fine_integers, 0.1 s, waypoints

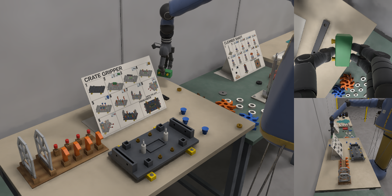R 872 -523 117, 1 -2 -100, 17 -99 2, 35, tips 0 -29 176, 15 28 178, -15 29 178. Base. Camera 35 977 919, 47 -73 -50, -84 -55 1
87228,-52291,11723,31105,2667,203,3535,0,-2932,17613,1517,2850,17777,-1517,2857,17804,0,0,0

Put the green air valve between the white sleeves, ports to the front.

75149,-45244,15053,30668,6181,105,1976,0,-2015,17318,1517,2147,17578,-1517,2054,17602,2,4,3
